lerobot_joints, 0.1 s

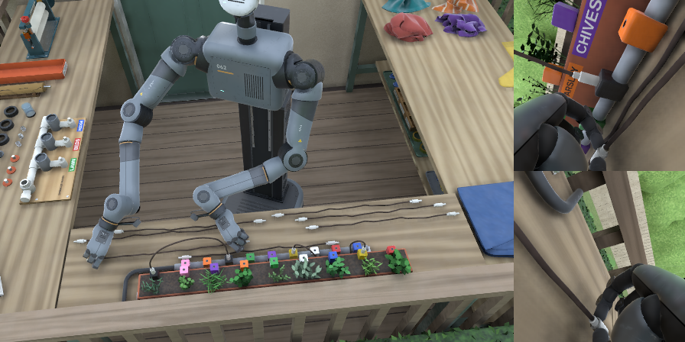R joints 45 38 -62 53 -2 -33 49, 769 -333 16, 31 -49 -81, 94 26 20, 0, tips 17 35 107, 25 58 109, 6 44 65, -13 41 58. L joints 31 9 -53 71 -22 -112 75, 542 140 15, -19 55 -82, -78 -59 -21, 0, tips 17 -34 107, 25 -58 109, 6 -44 65, -13 -41 58. Torso joints 734. Base. Camera 1218 467 1412, -56 -22 -80, -33 94 -3
{"right_j1.pos": 44.5, "right_j2.pos": 38.4, "right_j3.pos": -62.1, "right_j4.pos": 53.1, "right_j5.pos": -2.3, "right_j6.pos": -33.3, "right_j7.pos": 49.5, "right_grip.pos": 0, "right_thumb_x.pos": 17.1, "right_thumb_y.pos": 34.6, "right_thumb_z.pos": 107.1, "right_index_x.pos": 24.9, "right_index_y.pos": 57.8, "right_index_z.pos": 109.0, "right_middle_x.pos": 5.6, "right_middle_y.pos": 44.0, "right_middle_z.pos": 65.4, "right_ring_x.pos": -13.3, "right_ring_y.pos": 40.8, "right_ring_z.pos": 57.9, "left_j1.pos": 31.1, "left_j2.pos": 8.6, "left_j3.pos": -53.5, "left_j4.pos": 71.4, "left_j5.pos": -21.5, "left_j6.pos": -112.2, "left_j7.pos": 75.1, "left_grip.pos": 0, "left_thumb_x.pos": 17.1, "left_thumb_y.pos": -34.4, "left_thumb_z.pos": 107.0, "left_index_x.pos": 24.9, "left_index_y.pos": -57.7, "left_index_z.pos": 108.9, "left_middle_x.pos": 5.6, "left_middle_y.pos": -44.4, "left_middle_z.pos": 65.5, "left_ring_x.pos": -13.4, "left_ring_y.pos": -41.2, "left_ring_z.pos": 58.1, "t1.pos": 734.3, "forward.pos": 0.0, "left.pos": 0.0, "turn_left.pos": 0.0}

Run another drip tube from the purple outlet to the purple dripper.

{"right_j1.pos": 44.6, "right_j2.pos": 38.7, "right_j3.pos": -62.0, "right_j4.pos": 53.6, "right_j5.pos": -1.9, "right_j6.pos": -33.6, "right_j7.pos": 49.1, "right_grip.pos": 0, "right_thumb_x.pos": 18.3, "right_thumb_y.pos": 38.9, "right_thumb_z.pos": 105.7, "right_index_x.pos": 24.9, "right_index_y.pos": 52.8, "right_index_z.pos": 106.0, "right_middle_x.pos": 5.6, "right_middle_y.pos": 44.5, "right_middle_z.pos": 63.4, "right_ring_x.pos": -13.3, "right_ring_y.pos": 41.6, "right_ring_z.pos": 56.7, "left_j1.pos": 31.0, "left_j2.pos": 8.7, "left_j3.pos": -53.4, "left_j4.pos": 71.9, "left_j5.pos": -21.6, "left_j6.pos": -112.5, "left_j7.pos": 74.9, "left_grip.pos": 0, "left_thumb_x.pos": 18.5, "left_thumb_y.pos": -39.4, "left_thumb_z.pos": 104.7, "left_index_x.pos": 24.9, "left_index_y.pos": -52.0, "left_index_z.pos": 105.9, "left_middle_x.pos": 5.6, "left_middle_y.pos": -44.4, "left_middle_z.pos": 62.9, "left_ring_x.pos": -13.3, "left_ring_y.pos": -41.7, "left_ring_z.pos": 57.1, "t1.pos": 734.3, "forward.pos": 0.0, "left.pos": 0.0, "turn_left.pos": 0.0}
